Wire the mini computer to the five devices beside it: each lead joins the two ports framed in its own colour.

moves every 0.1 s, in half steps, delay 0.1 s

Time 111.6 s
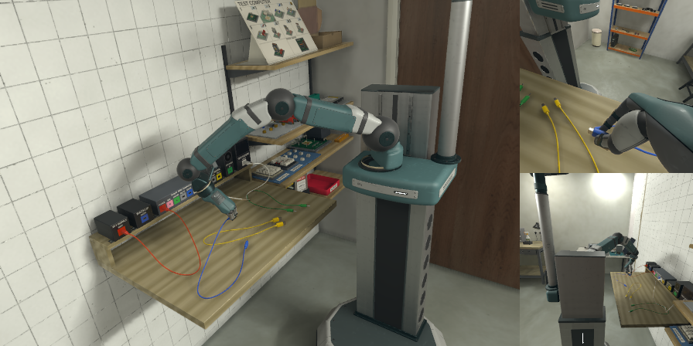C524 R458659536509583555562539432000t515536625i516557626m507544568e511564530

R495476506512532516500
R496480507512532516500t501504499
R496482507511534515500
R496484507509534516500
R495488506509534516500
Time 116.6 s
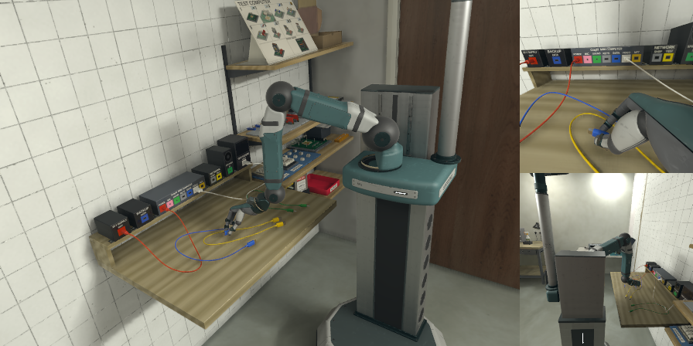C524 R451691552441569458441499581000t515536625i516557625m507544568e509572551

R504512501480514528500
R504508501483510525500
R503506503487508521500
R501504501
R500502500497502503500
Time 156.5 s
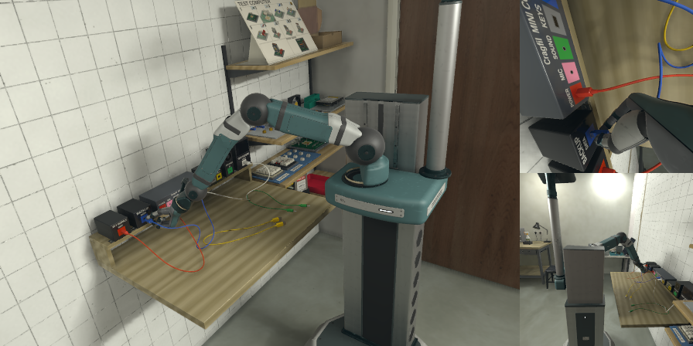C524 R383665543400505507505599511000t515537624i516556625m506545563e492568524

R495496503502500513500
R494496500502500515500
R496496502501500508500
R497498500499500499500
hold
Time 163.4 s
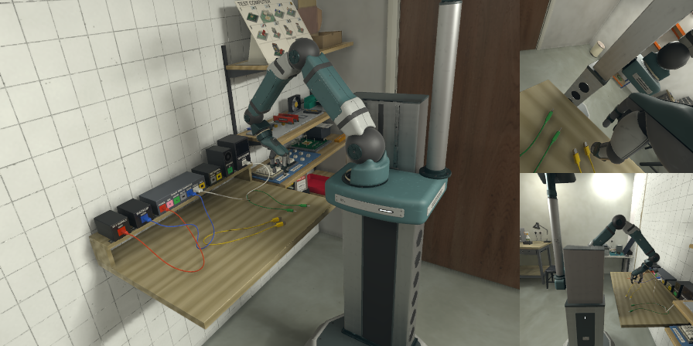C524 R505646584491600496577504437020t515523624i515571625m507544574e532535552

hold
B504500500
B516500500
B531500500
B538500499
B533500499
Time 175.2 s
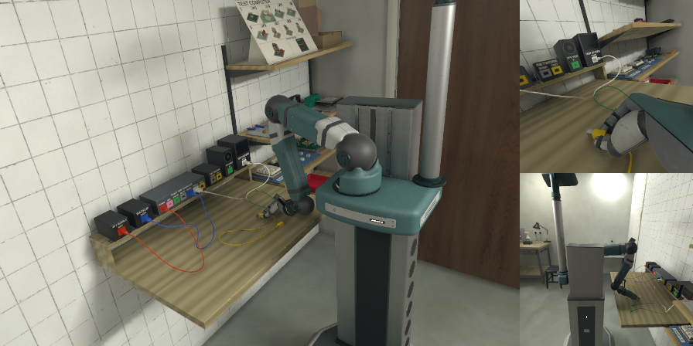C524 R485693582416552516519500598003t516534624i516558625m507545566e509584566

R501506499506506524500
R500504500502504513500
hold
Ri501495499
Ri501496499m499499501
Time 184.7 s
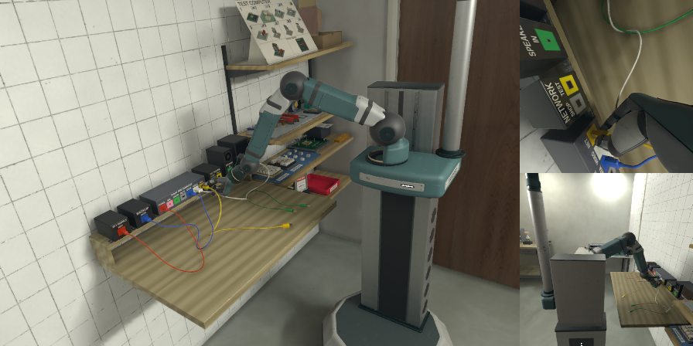C524 R427664603402500522502599511000t514536624i516557626m506545563e523563570

R482492514
hold
hold
R493494505502500504500t504529487i507467483
R499496501t504525490i506471486
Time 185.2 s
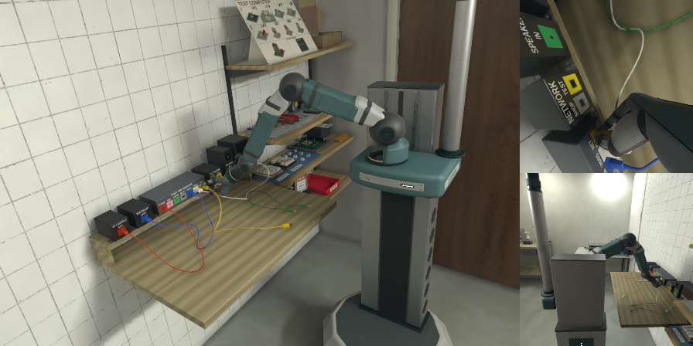C524 R426664603402500522502599511000t515536623i516557626m506545563e523563570

R497494500505496497500t503522491i505473488
R496492502508492491500t503520493i505476490
R498498506506498505500t502518494i504477491
R499506507500506521500t502517494i504478491
R498500506496506510500t502516494i504479492
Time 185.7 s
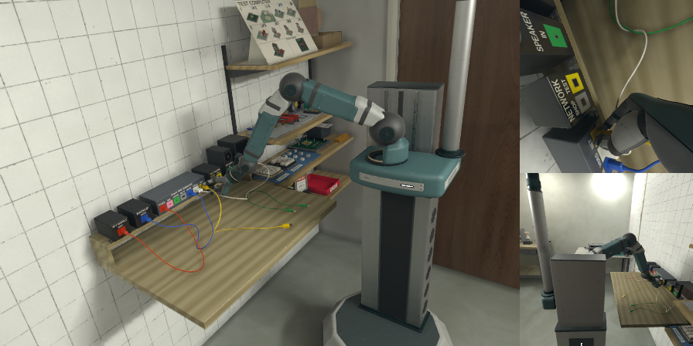C524 R426665603402495521498599514001t516535624i516557626m506545563e523565570

R498492506494502492500t501517494
hold
R496494507500500503500t500516495i499481493
R496496507
hold
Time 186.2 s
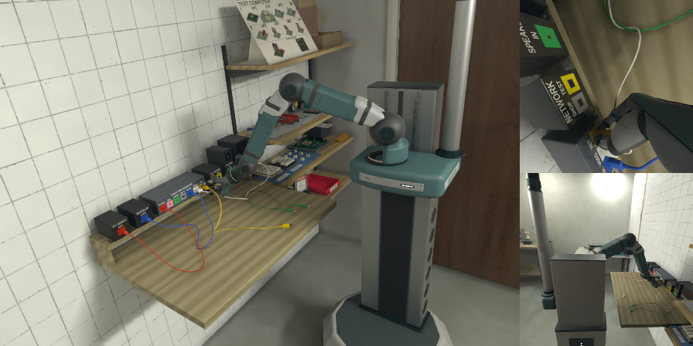C524 R426665603402498522501599511001t515535624i516557627m506545563e523564570

R496496504501500501500
hold
Rt502519493i504477491
R496494504t504529487i507467484m500500501
R496492504t504534483i507463479
R495490506t504534483i507462479
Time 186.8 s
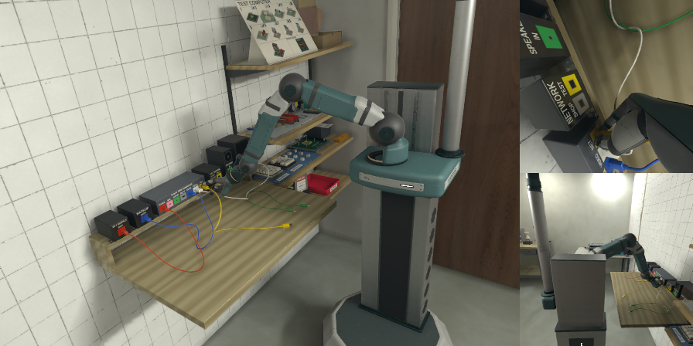C524 R426665603402498522501599511000t515536624i516557627m506545563e523564570

R492488506
R489488509i508462479m500500499
R484488512
R481488515
R477488517
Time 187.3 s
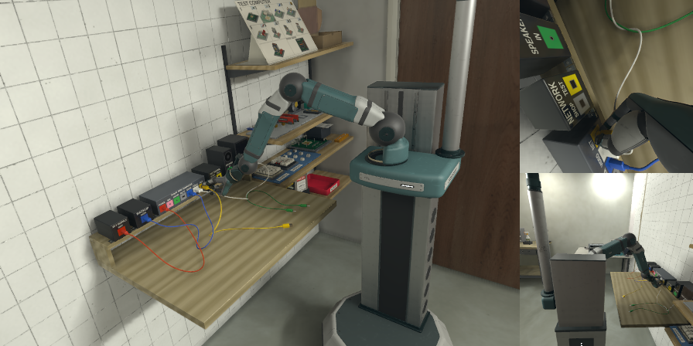C524 R426664603402500522502599511000t515537624i516557627m507545563e523564570

R476488518
hold
hold
R486494509t504531486i507465482m500500501
R499498501t502518493i504479491m500500502
R500500500t500499499i500501498m500499506
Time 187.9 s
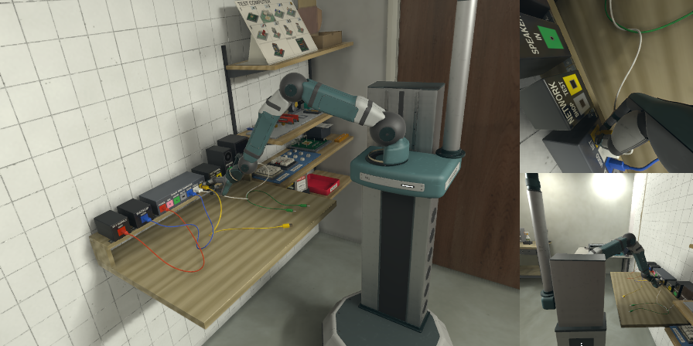C524 R426664603402499522501599511000t515536624i516558627m507545563e523563570

Rt500493500i499508499m500499510
Rt500493500i499508498m500499509
R500500500m499500507
Rt501498501i500504500m499500505
R504500496i500500501
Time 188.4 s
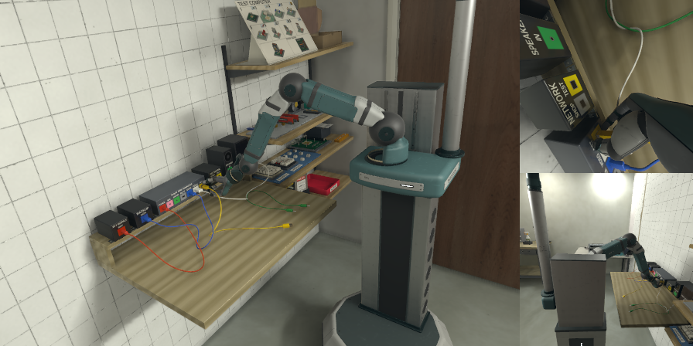C524 R426664603402498522500599512011t515529624i515565624m506544575e523564570

R522500482500498500500t500501500
R536498468500496500500
R528498474m500500499
R511500491m500500498
hold
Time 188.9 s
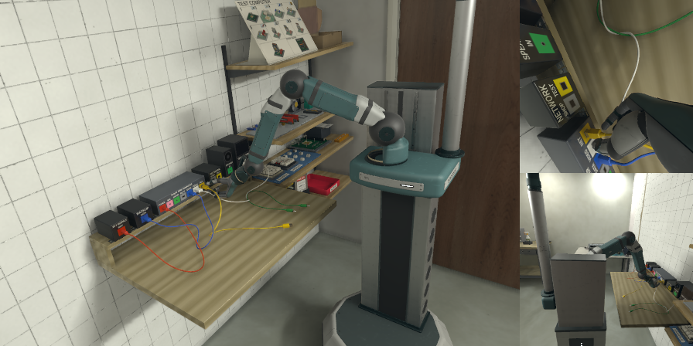C524 R432664598402498520500599512010t515529624i515565625m506543577e524561568

R499500501t500505500i500495500m500500498
hold
Ri500494500
Rt500504500i501494500
Rt500504500i500499500
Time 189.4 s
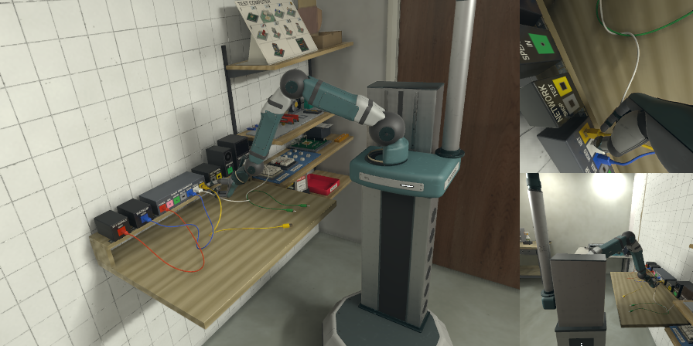C524 R431664599402498520500599512002t515534624i516560626m506543574e524561568

Rt500504500
Rt500504500
Rt500505500i500501500
Rt500505500
Rt500506500
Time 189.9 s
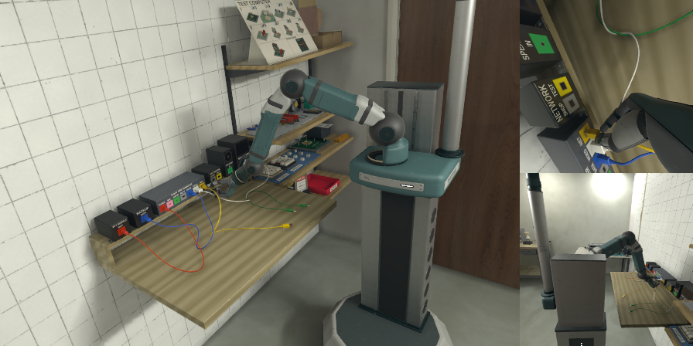C524 R431664599402498520500599512000t515540625i516560626m506544574e524561568

Rt500506500
hold
Rt501506497i501491497
Rt503521491i504477491m500500497
Rt504532484i506467484
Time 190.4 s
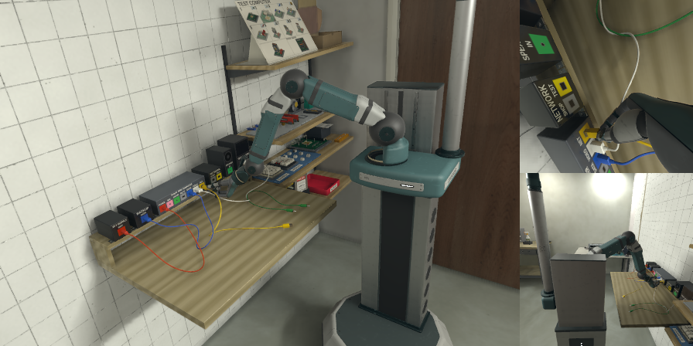C524 R432664598402498520500599512000t515545625i516558625m506544574e524560568

Rt504533482i507467482m500500497
Rt504530485i506471485m500500497
Rt504532483i506468482m500500497
Rt504529485i506470484m500500497
Rt504526487i505473486m500500497
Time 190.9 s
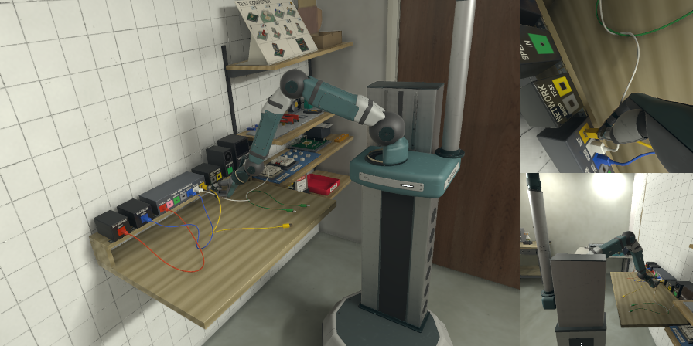C524 R431664598402498520500599512000t514547624i516556625m506544568e524560568

Rt504523489i505476488m500500497
Rt503516494i503482493m500500497
R495496506t503516493m500500497
R486494509t503518492i504481492m500500497
R478490513t503521490i503477489
R474490514t501525488i500474487m500501498
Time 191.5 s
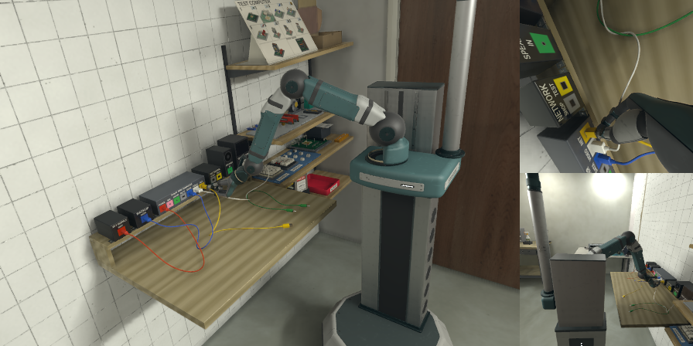C524 R431664599402499521502599511000t518546624i522555626m506544563e524561568

R475490516502500504500t499529485i497473485
R475498510t503532483i503469483
Rt506534482i506469482
R478494507t506534482
R478492507
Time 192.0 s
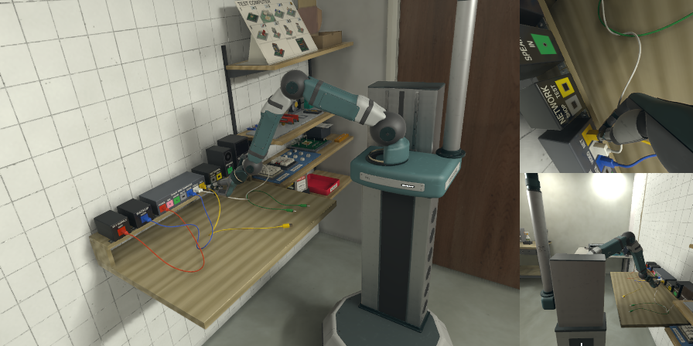C524 R431664600402499521501599511000t513545624i516554625m506545562e524561569

hold
hold
R490496502501500501500t506532483i506471484m500500501
R499498499500500500500t504519491i503481491m500499504
R501500499t502494499i500501499m500497506
Rt501487500i498510500m500499509
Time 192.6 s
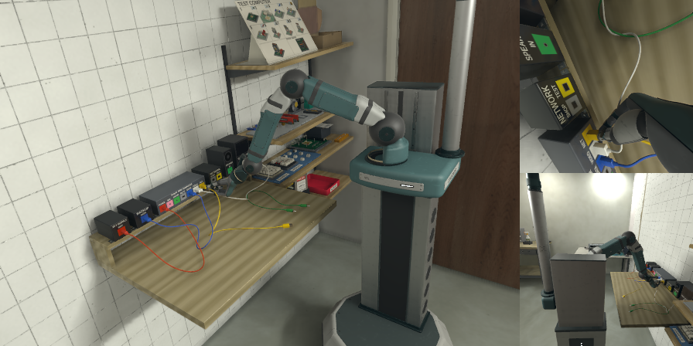C524 R431664600402500521502599511000t515545624i519554625m506544565e524560568

Rt499482500i496512501m500499507
Rt499484500i497512501m500501505
Rt500493500i499504500
R504500498t500499500
R524500494t500502500i500499500m500500501
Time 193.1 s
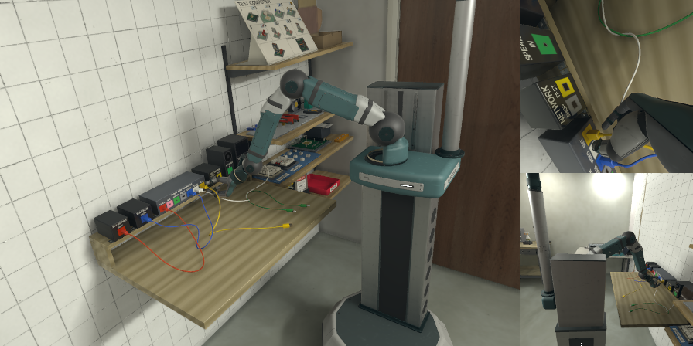C524 R431664600402499521502599511013t515527624i515566625m506544574e524560569

R545494489
R560474481504496498500
R566452473511492496500t500498500i500502500
R562444475518486492500
R553450480525482490500
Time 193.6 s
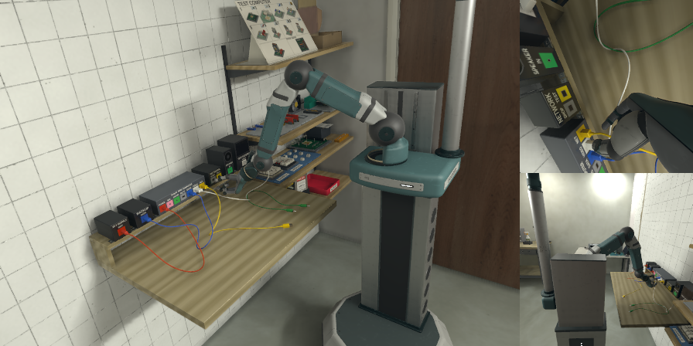C524 R444657595401500517503599517013t515527624i515566625m506543574e532548566

R545468489528480490500
R540484498529480488500
R537494503529480486500
R539498505530480484500
R537500506530480484500
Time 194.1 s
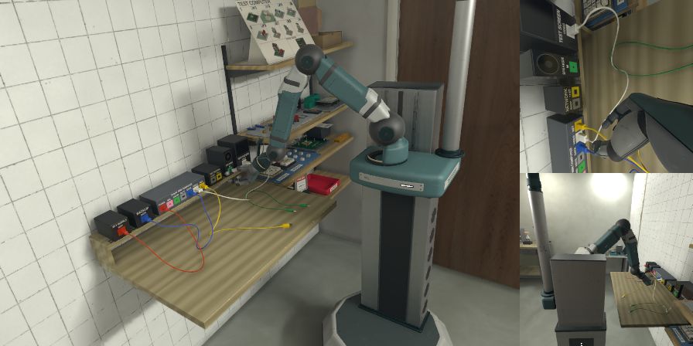C524 R456652593400510499509590542014t515526624i515567625m506543574e539540566

R534502506529480486500
R534504506527480484500
R534506506527480484500
R533506508527478484500
R533506508527478484500
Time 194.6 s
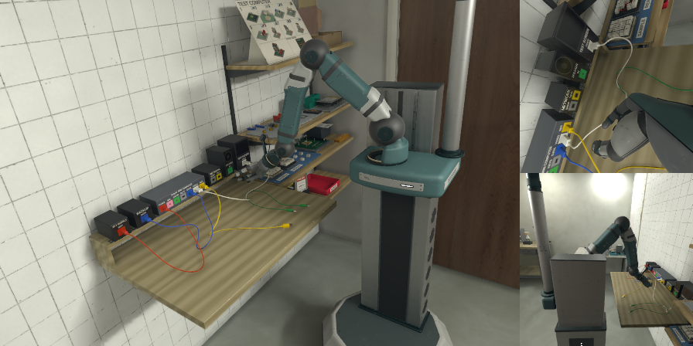C524 R466653594405526485510574567014t515526624i515567625m506543574e543538568

R533506508527478484500
R533508508526478483500
R532508509526478483500
R532508509526478483500
R532508509524476482500
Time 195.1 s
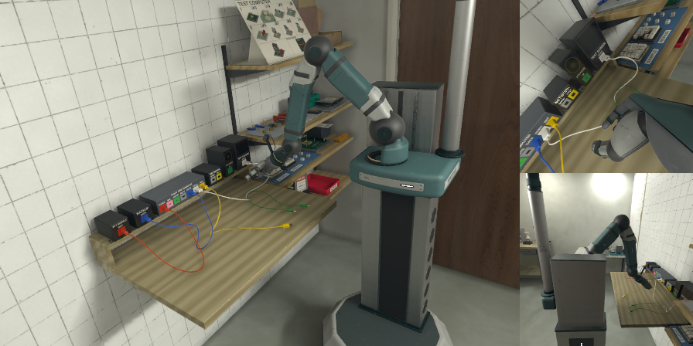C524 R475656596415546475504553584014t515526624i515567625m506543574e547535570

R533510508524476482500
R533510508524476482500
R530510508524476482500
R530510508524476482500
R532510507522476482500
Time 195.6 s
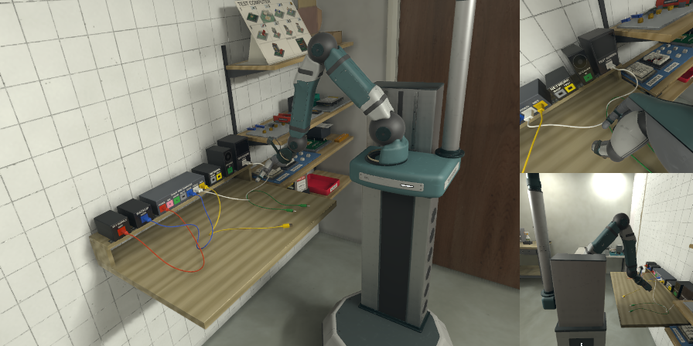C524 R485660598432568471490531595014t515526624i515567625m506543574e550534572

R532510507522476482500
R532510507522474482500
R530510508522474482500
R529510507522474482500
R529510507520472480500
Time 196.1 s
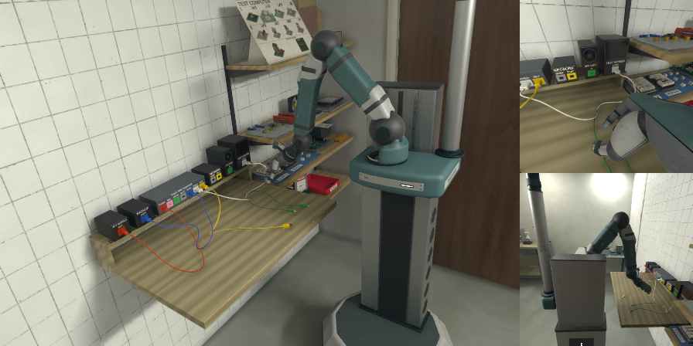C524 R493663600450582472473516595014t515526624i515567625m506543574e553533574

R530512505520472480500
R530512505520472480500
R532512507519472482500
R532510507519474482500
R527510505516474482500
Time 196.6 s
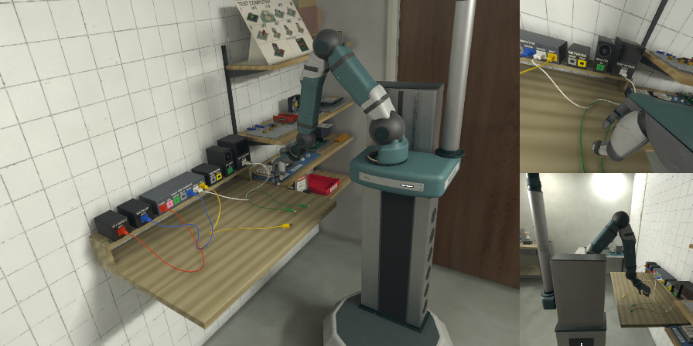C524 R503667602475594479449505586014t515526624i515567625m506543574e555532575

R523510504515476484500
R519508503511482488500
R511504502505490494500
hold
hold
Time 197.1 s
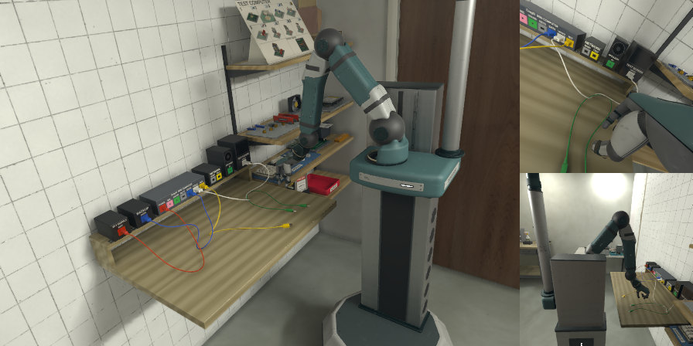C524 R508668602486598485438504578014t515526624i515567625m506543574e555532576

R500500500500500500500
hold
R500492500e500492500
R500480500e500480500
R500466500e500466500
R500454500e504456498
R500446500e508450494
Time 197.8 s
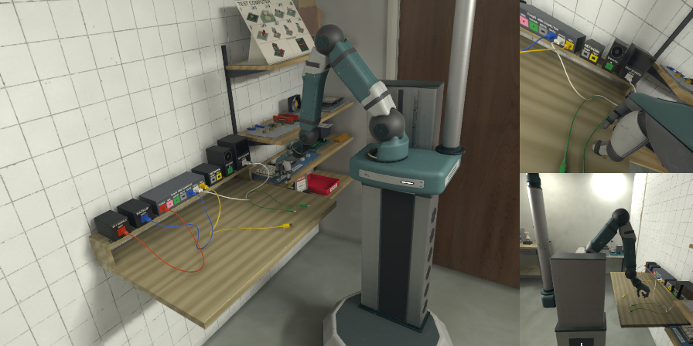C524 R508663603486598485438504578014t515526624i515567625m506543574e556525576

R500452500e505454497
R500460500e500460500
R500462500e499462501
R500460500e499460501
R500458500e499458501
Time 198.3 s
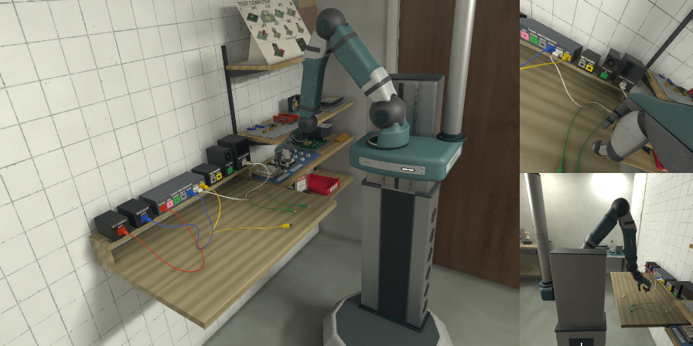C524 R508651603486598485438504578014t515526624i515567625m506543574e557513575

R500456500e500456500
R500458500e500458500
R501460499e499460501
R500466500e493464505
R500478500e491474508
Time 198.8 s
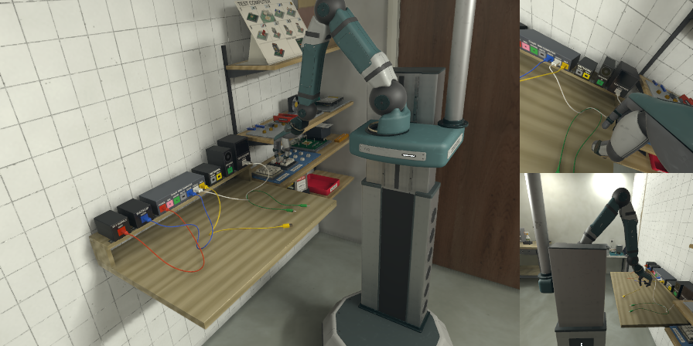C524 R508639602486598485438503579014t515526624i515567625m506543574e556502576

R500490500e493488505
hold
hold
hold
hold
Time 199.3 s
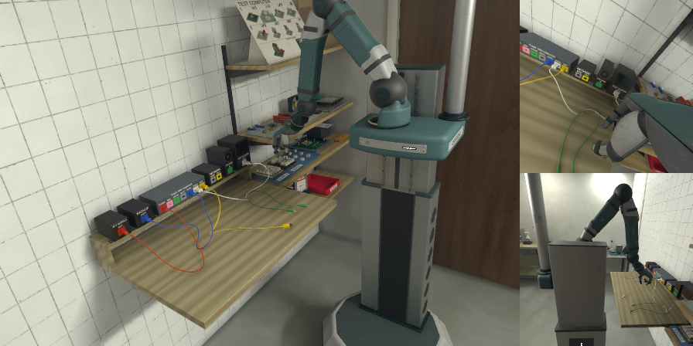C524 R508637602486598485438503578014t515526624i515567625m506543574e555501576

B501500500
B510500500
B524500500
B539500500
B550500500
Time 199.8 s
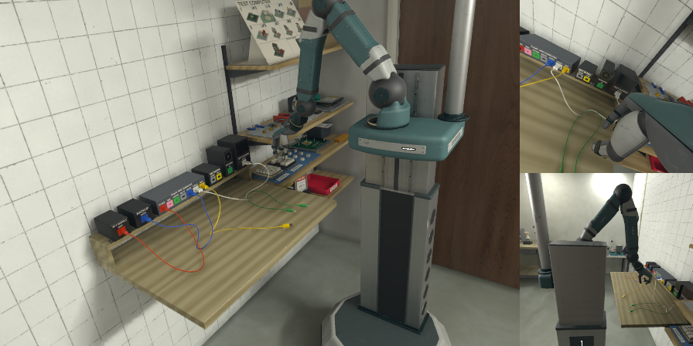C524 R503637595486598484438504579014t515526624i515567625m506543574e550501569

B555500500
B554500500
B549500500
B537500500
B522500500
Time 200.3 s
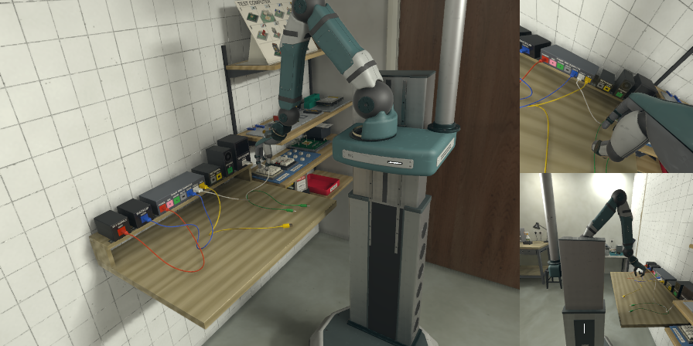C524 R486637574486598485438503579014t515526624i515567625m506543574e534501548

hold
hold
hold
hold
hold
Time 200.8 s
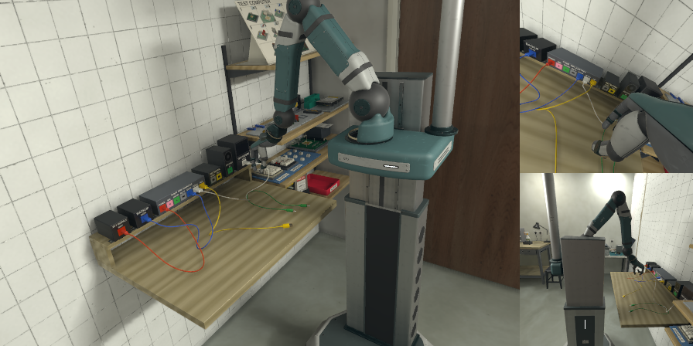C524 R485637573486598485438504579014t515526624i515567625m506543574e533501546

hold
hold
R498522490500498500500
R497546479501494499500
R505570473501492499500
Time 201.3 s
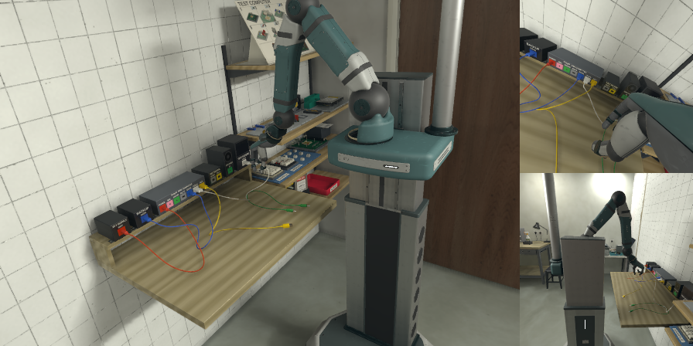C524 R485640571486598484437504578014t515526624i515567625m506543574e528504548

R515584471501494499500
R529594467500496500500
R538596469
R541590472
R540580476
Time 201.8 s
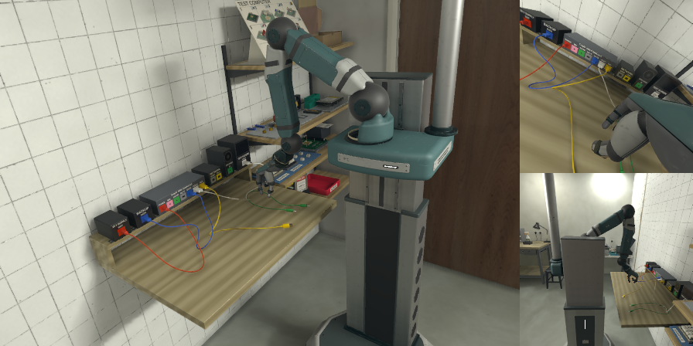C524 R492664563488598484434504575014t515526624i515567625m506543574e512527558

R534568480
R526552486
R515528492500500500500
hold
hold
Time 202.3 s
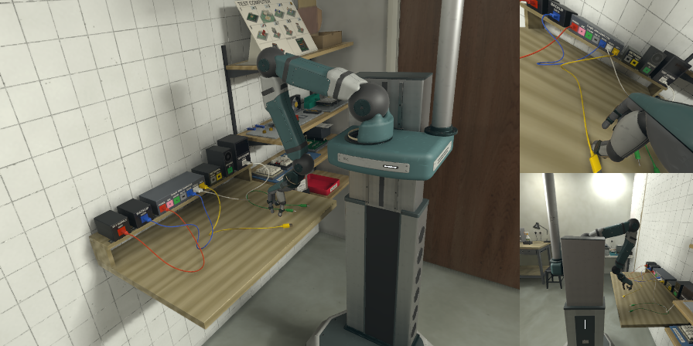C524 R498678559488598485434503575014t515526624i515567625m506543574e506541561

hold
R513512501501500499500
R527526503504498496500
R533536502504498496500
R531540501504498496500
